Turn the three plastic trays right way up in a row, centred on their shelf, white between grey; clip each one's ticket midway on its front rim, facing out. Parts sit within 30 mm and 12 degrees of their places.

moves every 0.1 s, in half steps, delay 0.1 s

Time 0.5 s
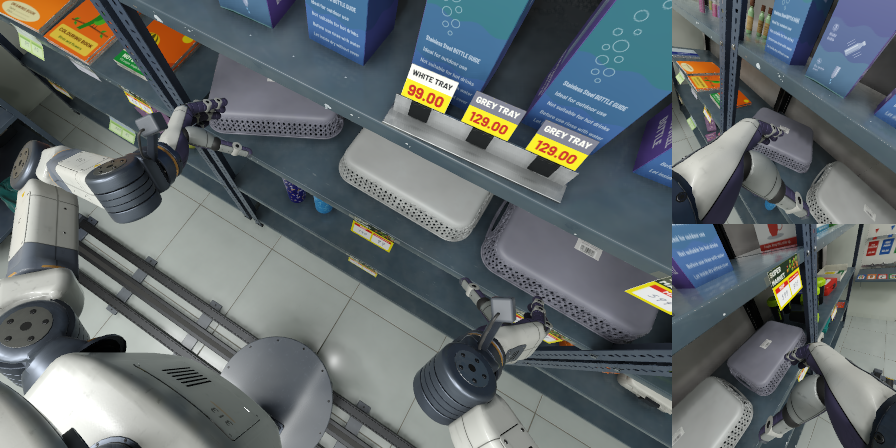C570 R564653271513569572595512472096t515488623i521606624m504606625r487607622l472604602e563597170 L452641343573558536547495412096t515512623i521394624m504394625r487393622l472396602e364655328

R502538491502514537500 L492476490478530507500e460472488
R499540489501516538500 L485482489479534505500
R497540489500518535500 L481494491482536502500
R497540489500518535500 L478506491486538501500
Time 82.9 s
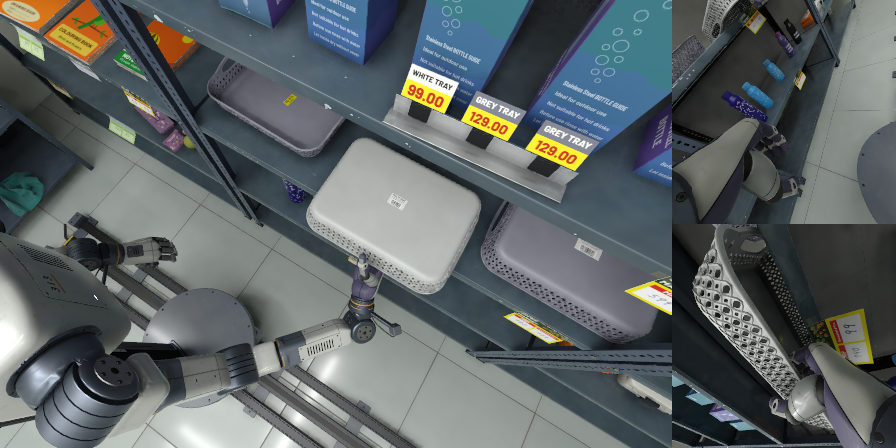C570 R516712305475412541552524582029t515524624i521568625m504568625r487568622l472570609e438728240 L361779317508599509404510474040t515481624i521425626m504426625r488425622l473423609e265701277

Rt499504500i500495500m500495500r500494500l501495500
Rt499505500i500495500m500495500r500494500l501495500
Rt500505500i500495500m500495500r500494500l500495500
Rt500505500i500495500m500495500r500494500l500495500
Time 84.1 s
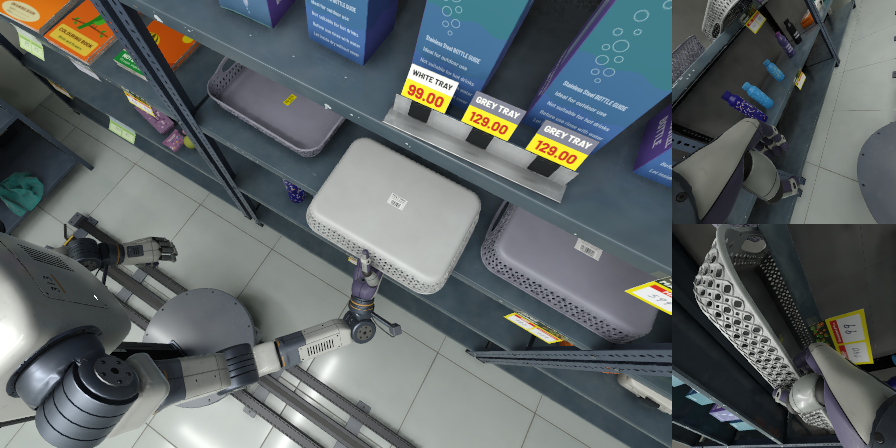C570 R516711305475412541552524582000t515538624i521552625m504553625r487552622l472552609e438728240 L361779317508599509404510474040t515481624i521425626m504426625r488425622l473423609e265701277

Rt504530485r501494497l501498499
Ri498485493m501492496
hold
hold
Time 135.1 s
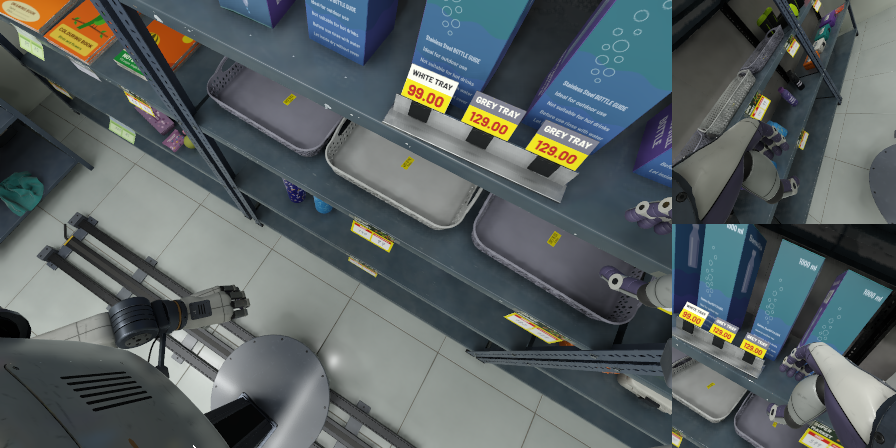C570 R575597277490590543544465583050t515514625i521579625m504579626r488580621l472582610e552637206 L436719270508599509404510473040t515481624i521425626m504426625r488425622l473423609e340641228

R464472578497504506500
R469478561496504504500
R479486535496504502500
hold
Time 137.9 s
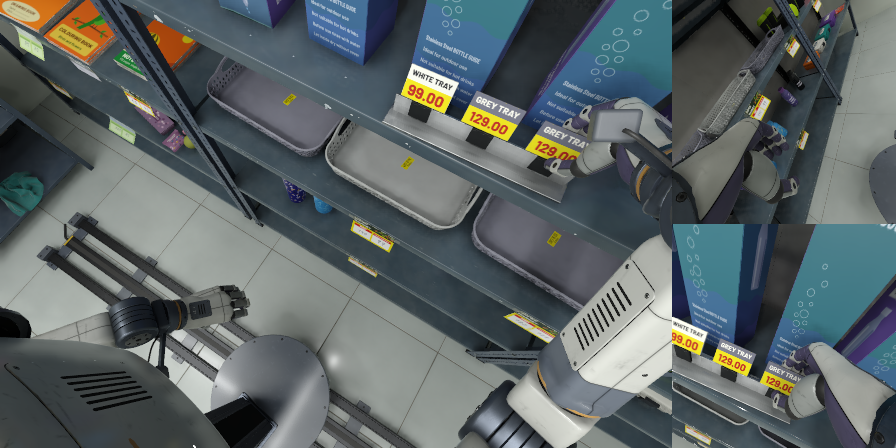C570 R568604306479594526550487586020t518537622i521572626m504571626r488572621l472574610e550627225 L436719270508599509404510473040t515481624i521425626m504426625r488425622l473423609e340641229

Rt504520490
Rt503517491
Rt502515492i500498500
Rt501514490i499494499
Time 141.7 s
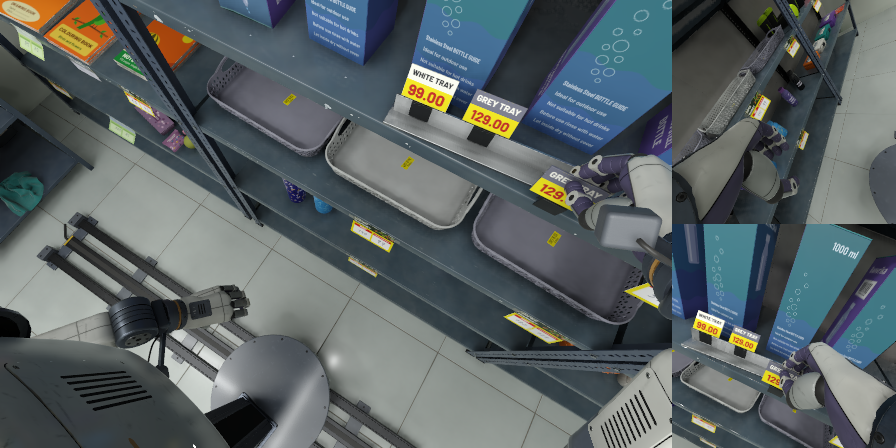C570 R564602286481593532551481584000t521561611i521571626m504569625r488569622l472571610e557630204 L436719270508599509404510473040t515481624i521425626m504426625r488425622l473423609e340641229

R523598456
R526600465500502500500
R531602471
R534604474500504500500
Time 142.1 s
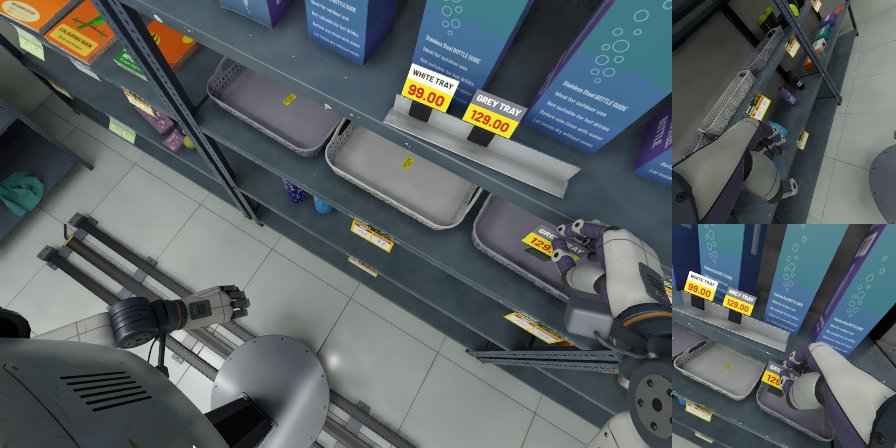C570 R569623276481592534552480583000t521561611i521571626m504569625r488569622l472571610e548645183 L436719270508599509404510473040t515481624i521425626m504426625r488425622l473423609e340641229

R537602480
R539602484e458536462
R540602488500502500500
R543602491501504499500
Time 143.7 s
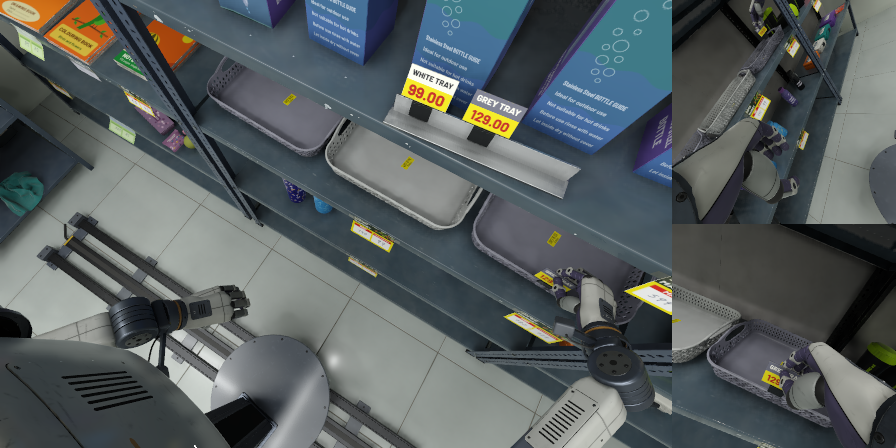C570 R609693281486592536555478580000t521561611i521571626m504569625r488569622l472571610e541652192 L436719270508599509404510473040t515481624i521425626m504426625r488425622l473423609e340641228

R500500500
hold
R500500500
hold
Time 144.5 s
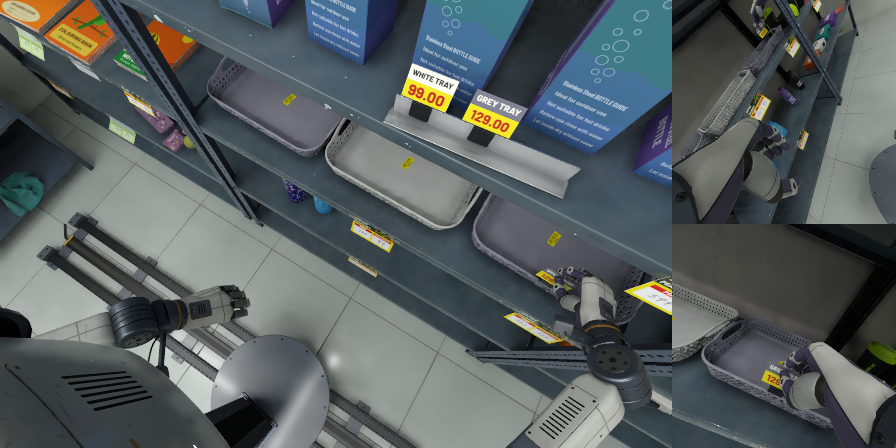C570 R610694281487592536556477580000t521561611i521571626m504569625r488569622l472571610e541652192 L436719270508599509404510473040t515481624i521425626m504426625r488425622l473423609e340641229

R503520506
R503524506
R503522506
R502524504
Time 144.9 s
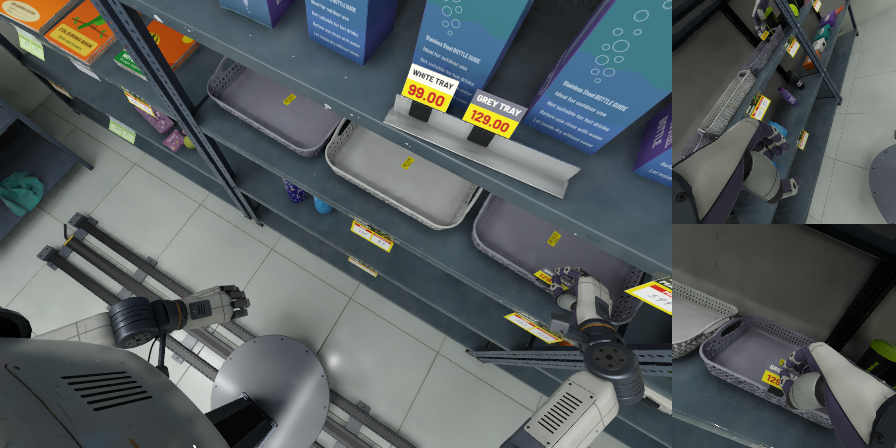C570 R611697282487592536556477580000t521561611i521571626m504569625r488569622l472571610e541652195 L436719270508599509404510473040t515481624i521425626m504426625r488425622l473423609e340641229

R503522503
R503518503
R502512504
R500508503
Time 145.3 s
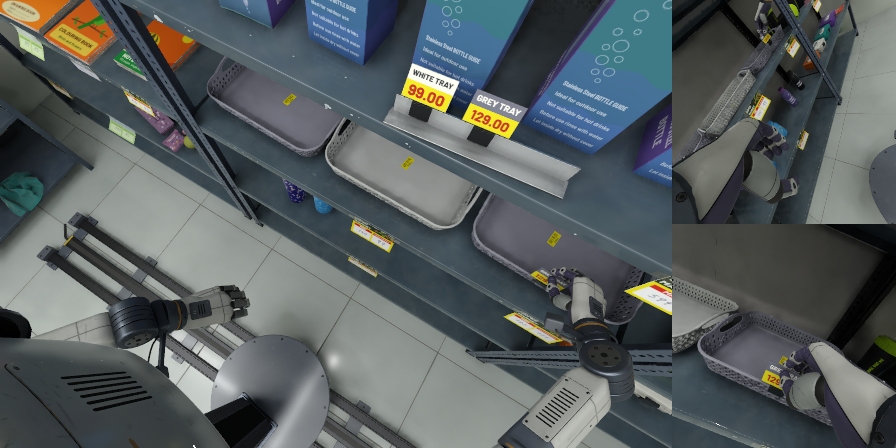C570 R611702282487592536556477580000t521561611i521571626m504569625r488569622l472571610e541651197 L436719270508599509404510473040t515481624i521425626m504426625r488425622l473423609e340641229

hold
hold
hold
hold
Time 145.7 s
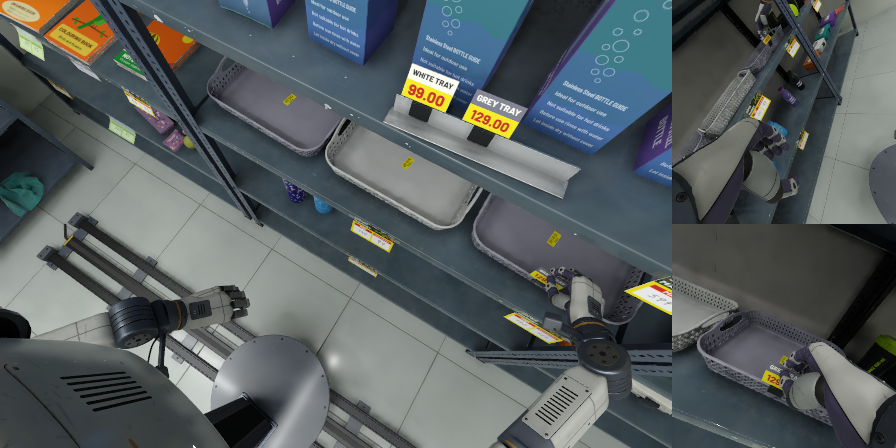C570 R611703283487592536556477580000t521561611i521571626m504569625r488569622l472571610e541651198 L436719270508599509404510473040t515481624i521425626m504426625r488425622l473423609e340641228

R501504501
R500504503
hold
hold
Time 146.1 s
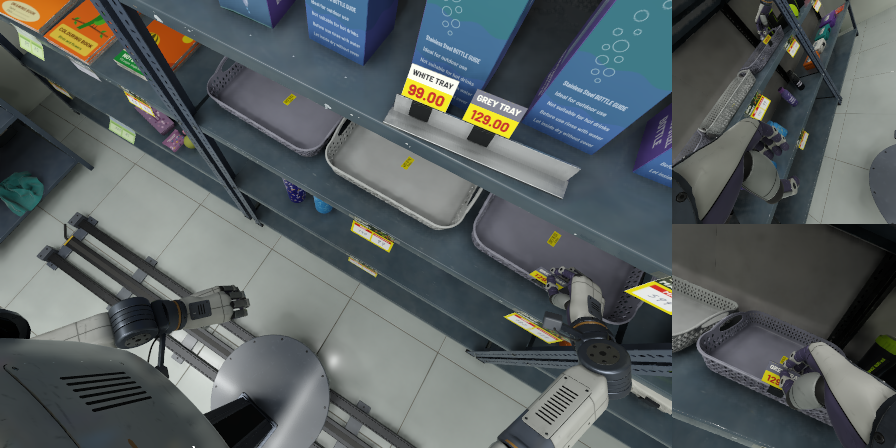C570 R611703283487592536556477580000t521562611i521571626m504569625r488569622l472571610e541651198 L436719270508599509404510473040t515481624i521425626m504426625r488425622l473423609e340641228

hold
Rt500504497i500495499m500499500
Rt499500500i500499500m500500501
Rt500498501i500502500m500502500r500502500l500502500
R501502501t500496501i500504500m500504500r500505500l500505500
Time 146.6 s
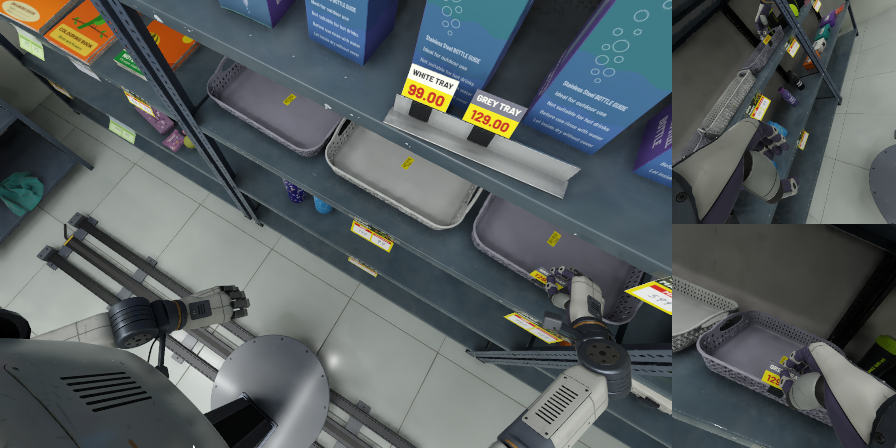C570 R611703283487592536556477580000t521561611i521572626m504570626r488569622l472571610e541651198 L436719270508599509404510473040t515481624i521425626m504426625r488425622l473423609e340641229

R503488503t498478507i500509499m500510499r500511500l500510500
R503468506t496463511i500513499m500512500r500512500l500512500
R501444501t495464510i500506499m500506499r500506500l500506499
R494434489t496475506i500499500m500501500r500501500
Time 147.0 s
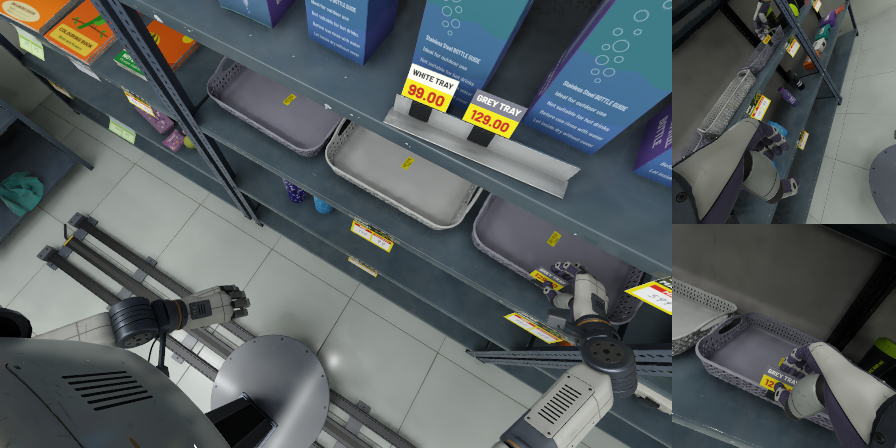C570 R612699284487592536556477580031t519535620i521583626m504580625r488581622l472583610e541651198 L436719270508599509404510473040t515481624i521425626m504426625r488425622l473423609e340641229

R478446461t498487502
R461468435t499493501
R449482419
R449482416
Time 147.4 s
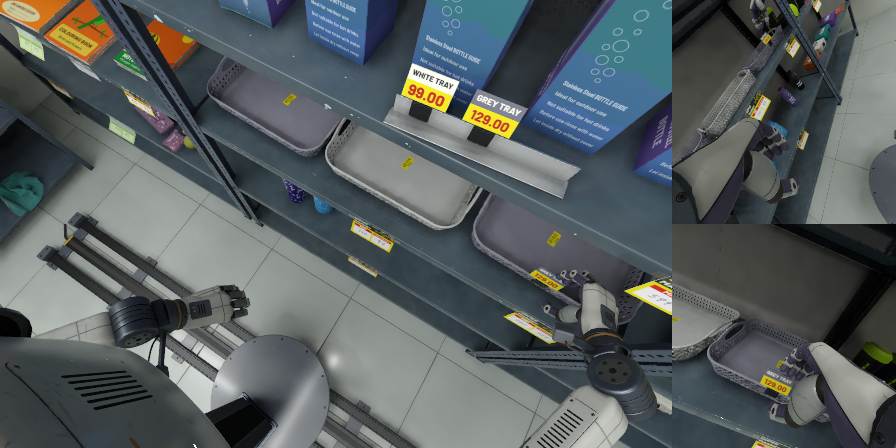C570 R606690275487592536556477580048t516516624i521580626m504580625r488580622l473582609e540653187 L436719270508599509404510473040t515481624i521425626m504426625r488425622l473423609e340641229

R449484416t499499500e460516410
R451484420e459510417
R458488436t500499500
R471490452t500499500
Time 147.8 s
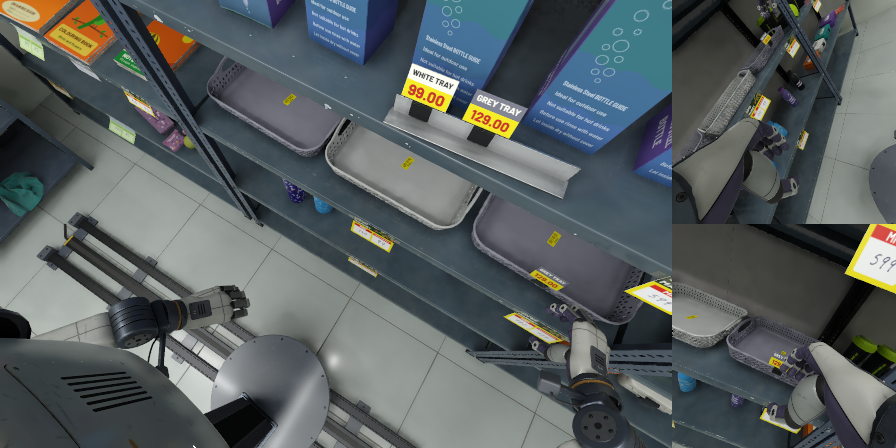C570 R596686259487592536556477579050t515515624i521580626m504579625r488580622l473582609e531657168 L436719270508599509404510473040t515481624i521425626m504426625r488425622l473423609e340641229

R483496474
hold
hold
hold
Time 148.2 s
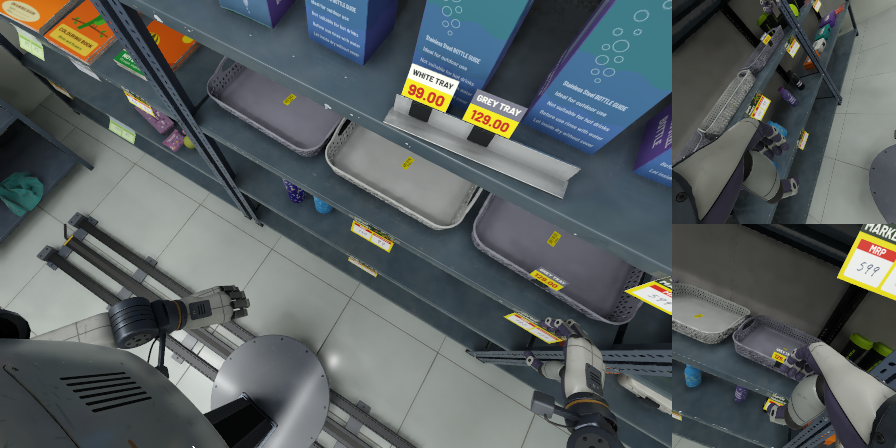C570 R593685254487592536556477580050t515514624i521580626m504579625r488580622l473582609e528657161 L436719270508599509404510473040t515481624i521425626m504426625r488425622l473423609e340641229

hold
B500501500
B499506500
B498515500
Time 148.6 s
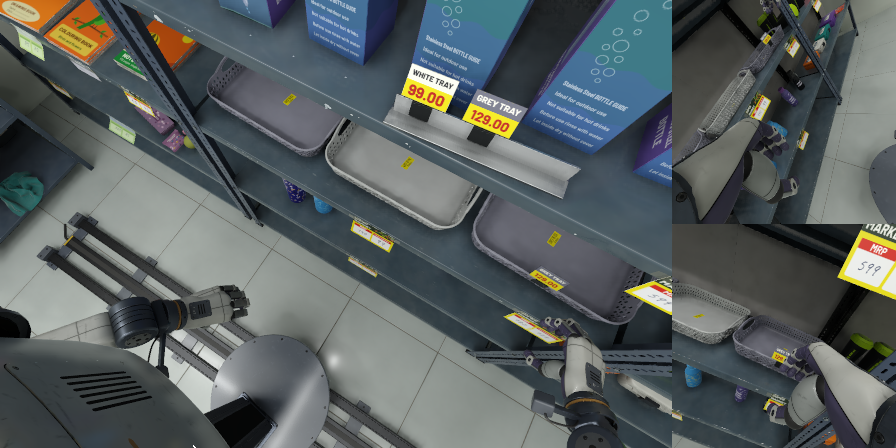C570 R593686254487592536556477580050t515514624i521580626m504579625r488580622l473582609e528657161 L436719270508599509404510473040t515481624i521425626m504426625r488425622l473423609e340641229

R499498501 B496526500
B495537500
B494547500
B493555500
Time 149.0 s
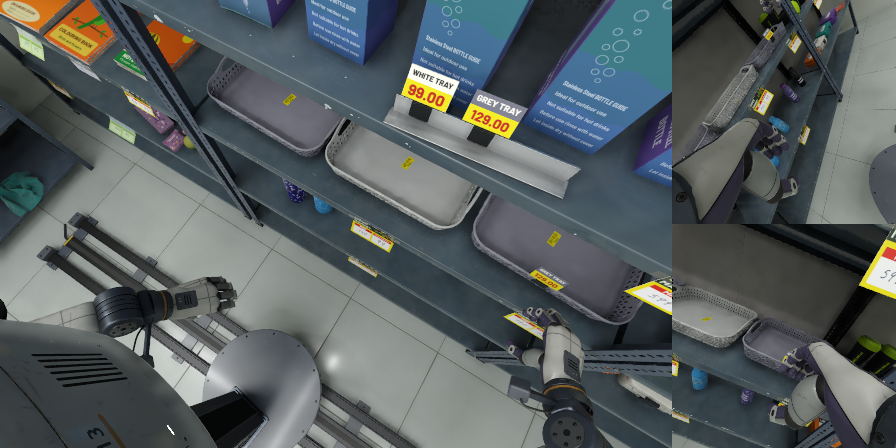C570 R583686260486592536556477580050t515514624i521580626m504579625r488580622l473582609e520657167 L426719276507599509404510473040t515481624i521425626m504426625r488425622l473423609e332641234

B492561500
B491565500
B490568500
B491569501
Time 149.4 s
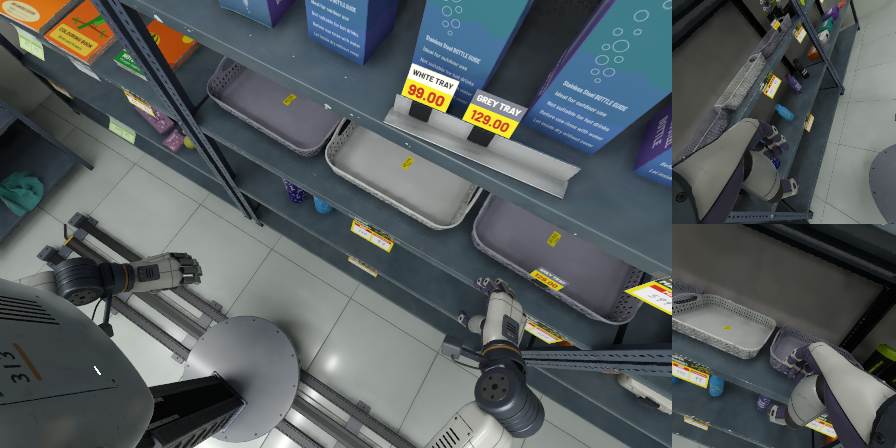C570 R561686275487592536556477580050t515514624i521580626m504579625r488580622l473582609e499657180 L403719290508599509404510473040t515481624i521425626m504426625r488425622l473423609e311641247

B491568501
B491564500
B492559500
B493554500
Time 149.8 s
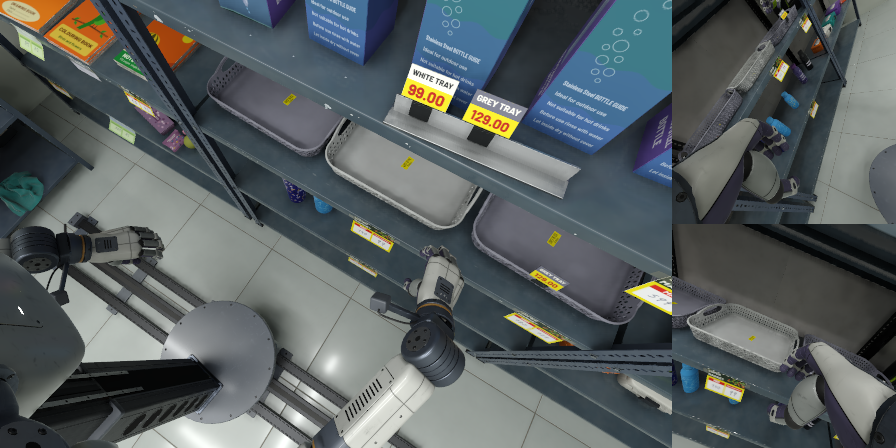C570 R536685290487592536556477580050t515514624i521580626m504579625r488580622l473582609e474657195 L378719306508599509404510473040t515481624i521425626m504426625r488425622l473423609e286641262

B494546500
B495537500
B496526500
B498516500
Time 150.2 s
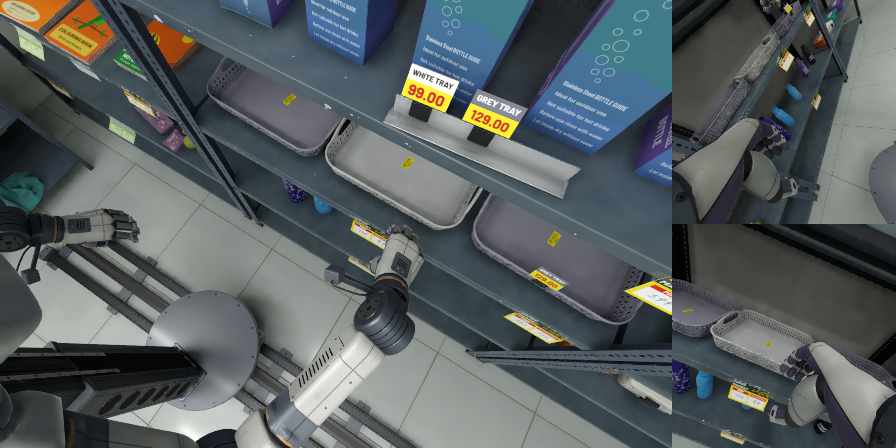C570 R520685300487592536556477580050t515514624i521580626m504579625r488580622l473582609e457657206 L362719315508599509404510473040t515481624i521425626m504426625r488425622l473423609e269641273

hold
hold
hold
hold
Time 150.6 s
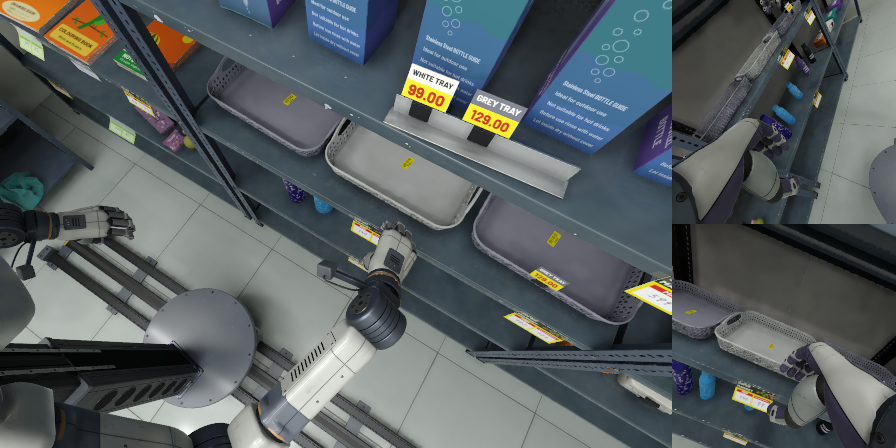C570 R518685301487592536556477580050t515514624i521580626m504579625r488580622l473582609e453657208 L361719316508599509404510473040t515481624i521425626m504426625r488425622l473423609e265641275

hold
hold
hold
hold
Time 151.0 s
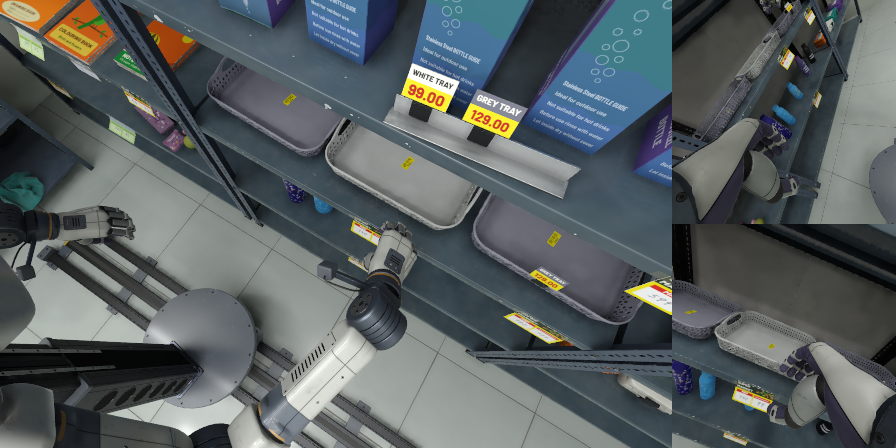C570 R518685301487592536556477580050t515514624i521580626m504579625r488580622l473582609e454657208 L361719316508599509404510473040t515481624i521425626m504426625r488425622l473423609e266641275

hold
R503480500
R503454503500498500500
R507424507500496500500
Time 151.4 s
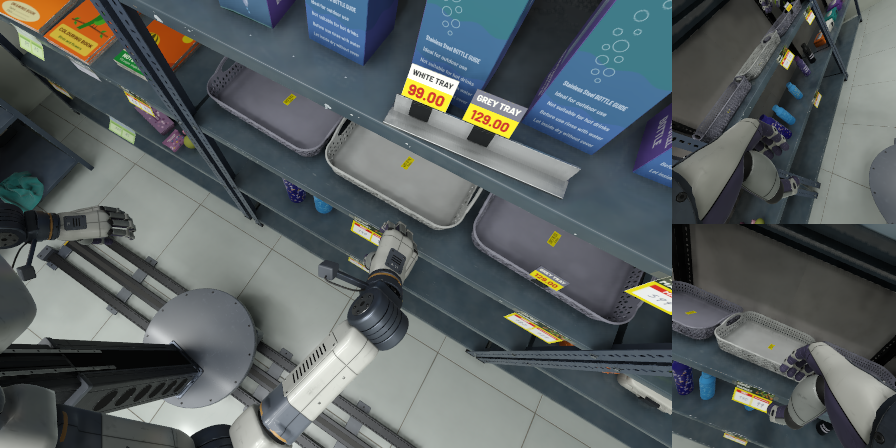C570 R519681301487592536555477580050t515514624i521580626m504579625r488580622l473582609e455656208 L361719316508599509404510473040t515481624i521425626m504426625r488425622l473423609e265641275

R509406508500496500500
R512396508500496500500
R510392507500496500500
R507392504500496500500
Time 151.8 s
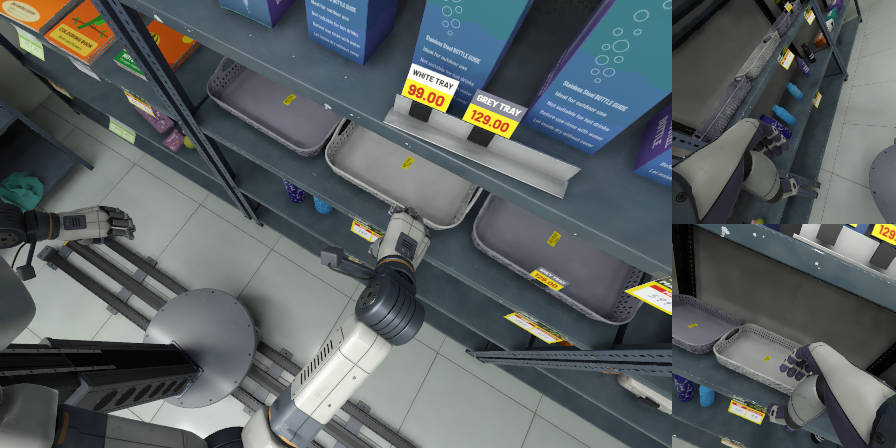C570 R520664303486592536554477581050t515514624i521580626m504579625r488580622l473582609e461651208 L361719316508599509404510473040t515481624i521425626m504426625r488425622l473423609e265641275

R506392503500496500500
R504392501
R501392501500496500500
R502394504
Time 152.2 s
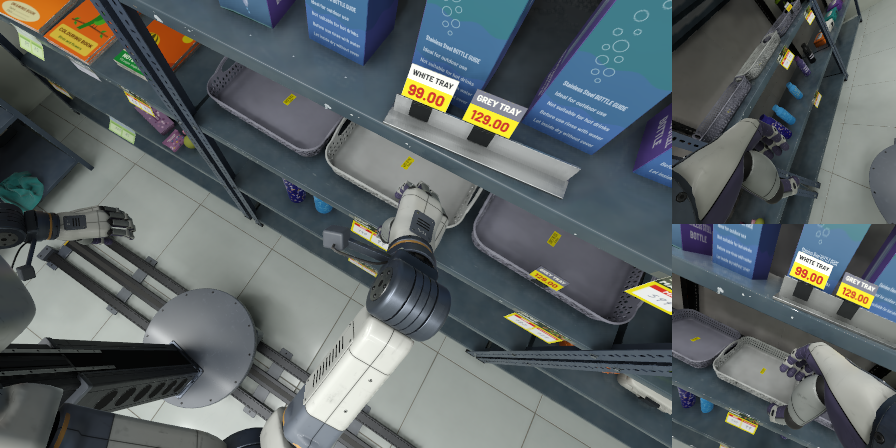C570 R521642303485592535552477582050t515514624i521580626m504579625r488580622l473582609e470643209 L361719316508599509404510473040t515481624i521425626m504426625r488425622l473423609e265641275

R503392506e544456526
R506392511501498499500
R509394517504498498500
R514396526504498498500
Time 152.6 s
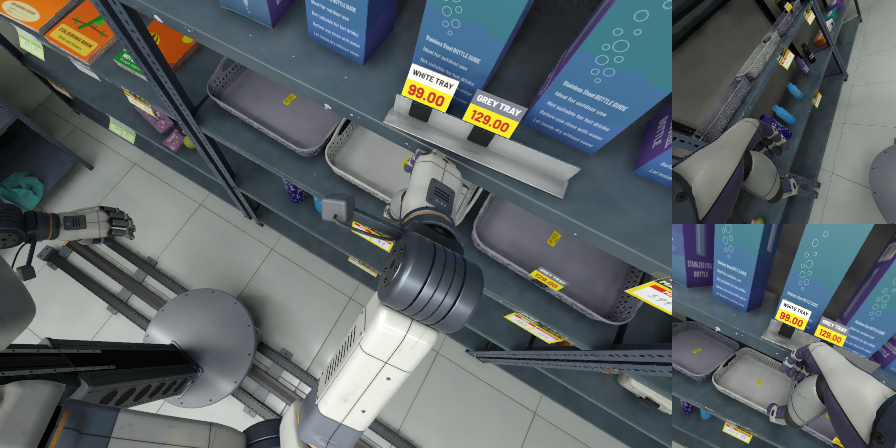C570 R522621305485592535550476583050t515514624i521580626m504579625r488580622l473582609e479634214 L361719316508599509404510473040t515481624i521425626m504426625r488425622l473423609e265641275

R519400533504498498500
R520402540506498497500
R521410543506500497500
R518424537506500497500
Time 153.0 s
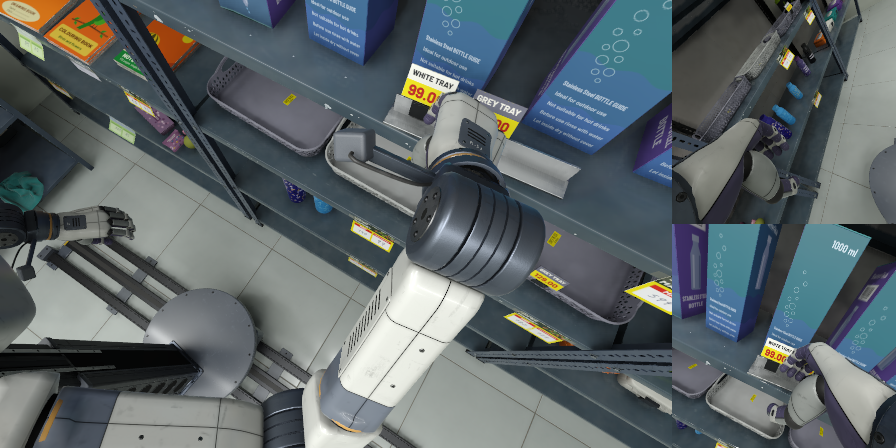C570 R526601311486591538549473583050t515514624i521580626m504579625r488580622l473582609e488623224 L361719316508599509404510473040t515481624i521425626m504426625r488425622l473423609e265641275

R511442526
R505468512
hold
hold
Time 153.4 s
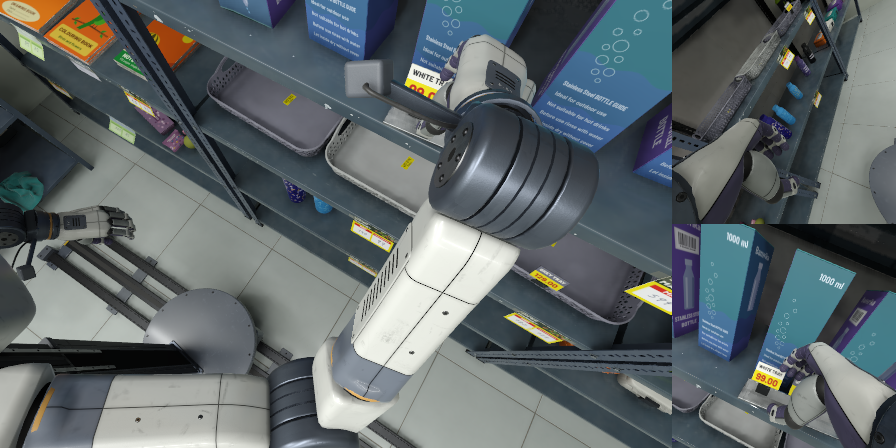C570 R528591316487591540548471583050t515514624i521580626m504579625r488580622l473582609e491616232 L361719316508599509404510473040t515481624i521425626m504426625r488425622l473423609e265641275

R500502500
hold
R500504508499500501500
R501510523494498503500
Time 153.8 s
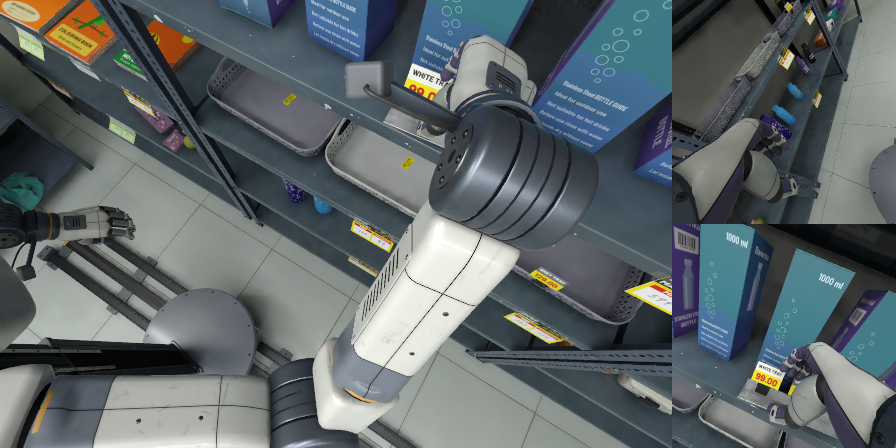C570 R528591316487591540548471582050t515514624i521580626m504579625r488580622l473582609e491616232 L361719316508599509404510473040t515481624i521425626m504426625r488425622l473423609e265641275

R504518544486496506500
R508526563481496509500
R506532565481498509500
R504536549485498508500
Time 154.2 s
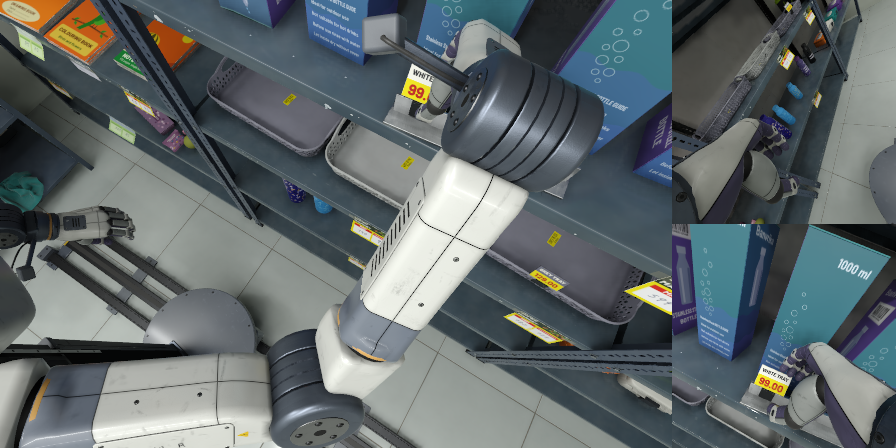C570 R529595325481593530548482586050t515514624i521580626m504579625r488580622l473582609e492612240 L361719316508599509404510473040t515481624i521425626m504426625r488425622l473423609e265641275

R501534523
R499532501
R497528492500500500500
R498522493
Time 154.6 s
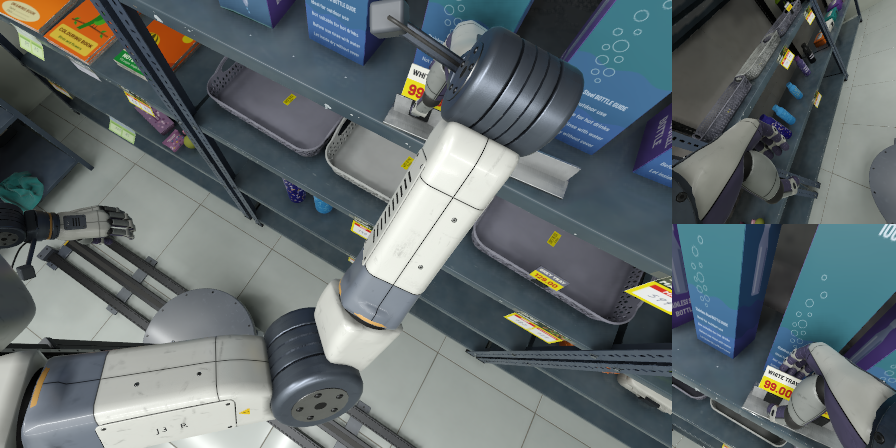C570 R529602329479594526547487587050t515514624i521580626m504579625r488580622l473582609e492612245 L361719316508599509404510473040t515481624i521425626m504426625r488425622l473423609e265641275

R500514497
hold
hold
hold
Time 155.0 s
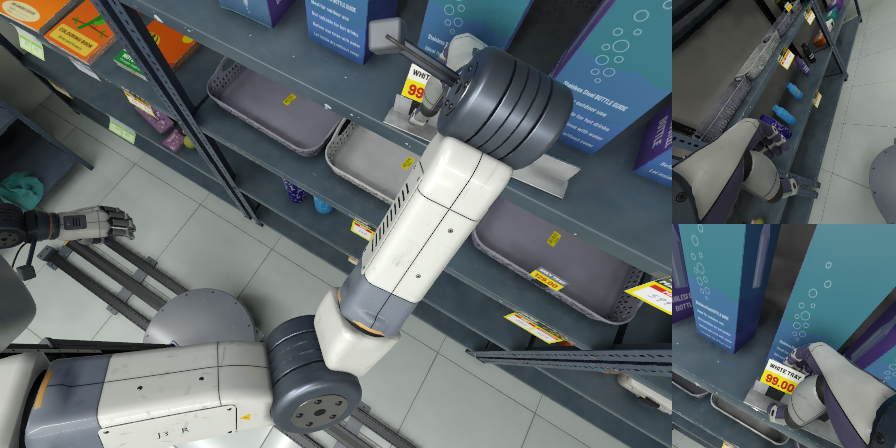C570 R529604328479594526547487587050t515514624i521580626m504579625r488580622l473582609e491614244 L361719316508599509404510473040t515481624i521425626m504426625r488425622l473423609e265641275

R499500499
Rt501508500i500493500m500493500r500493500l500493500
Rt501512501i501493500r500492500l500490501
Rt502521497i501493500m500493500r500492500l500491500
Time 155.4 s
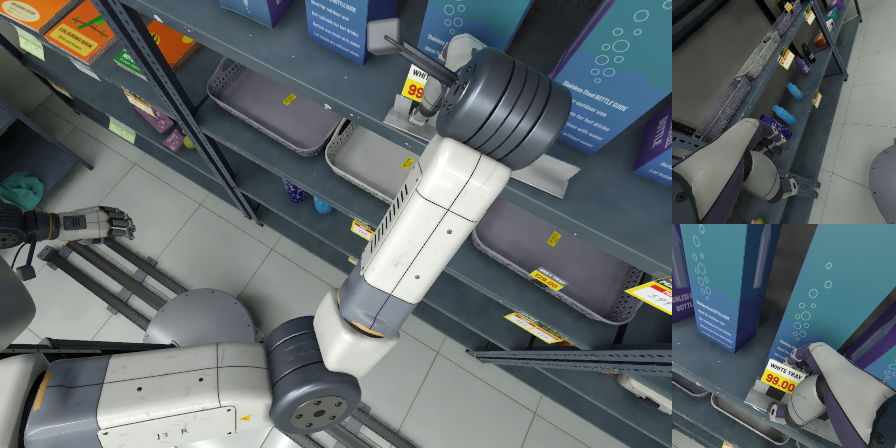C570 R529604328479594526547487587039t516520625i521575626m504574625r488575622l473576609e491614244 L361719316508599509404510473040t515481624i521425626m504426625r488425622l473423609e265641275

Rt503524494i500493500m500493500r500494500l500495500
Rt504524492i500494500
Rt504522491i500493500
Rt503519491
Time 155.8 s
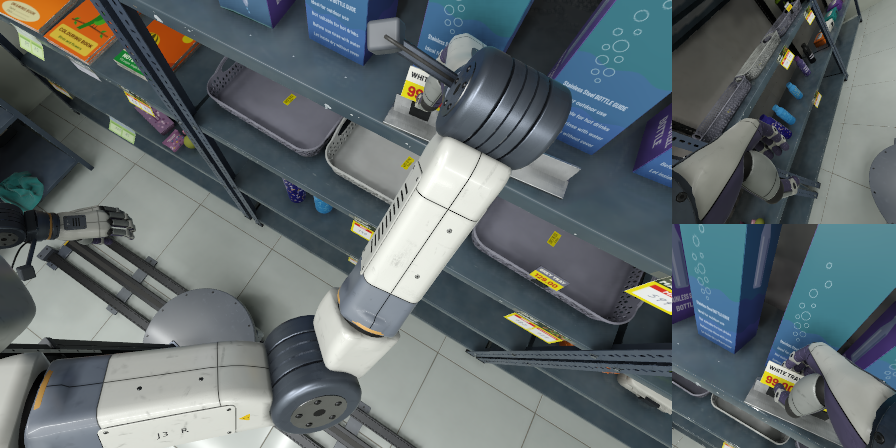C570 R528604328479594526547487587008t519545618i521568626m504568625r488570622l473572609e491614244 L361719316508599509404510473040t515481624i521425626m504426625r488425622l473423609e265641275

Rt503516491
Rt502515490i499497499
Rt502515489i499495498
Ri499492498
